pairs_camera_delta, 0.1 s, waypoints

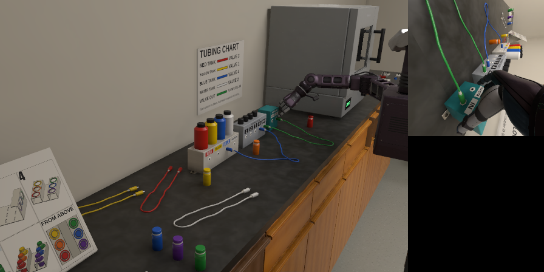R 394 -120 1940, -46 54 71, -56 44 -70, 60, tips 12 -10 103, 13 89 104, 5 36 65, -8 34 55, -18 33 50. Base. Camera 653, 1 -94 -35

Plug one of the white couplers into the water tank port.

position x=+0 y=+0 z=+0 rotation rx=-0.1 ry=-0.3 rz=+0.0 grip=+1 thumb thumb_x=+0 thumb_y=+0 thumb_z=+0 index index_x=+0 index_y=+0 index_z=+0 middle middle_x=+0 middle_y=+1 middle_z=-3 ring ring_x=+0 ring_y=+1 ring_z=-2 little little_x=+0 little_y=+0 little_z=+0 | base forward=+0 left=+0 turn_left=+0.0
